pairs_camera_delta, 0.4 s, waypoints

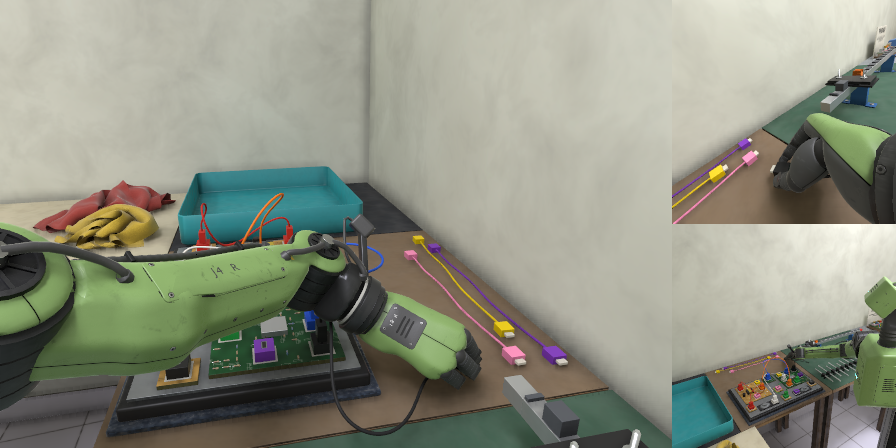R 151 160 540, 54 51 67, 67 22 -71, 7, tips 12 30 126, 15 61 127, 7 44 73, -10 40 64. Base. Camera 359, -1 -95 -32

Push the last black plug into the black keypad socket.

position x=-1 y=+14 z=+11 rotation rx=+0.9 ry=-5.5 rz=-1.6 grip=-7 thumb thumb_x=+2 thumb_y=+10 thumb_z=-2 index index_x=+1 index_y=-9 index_z=-2 middle middle_x=+0 middle_y=+0 middle_z=+0 ring ring_x=+0 ring_y=+0 ring_z=+0 | base forward=+0 left=+0 turn_left=+0.0
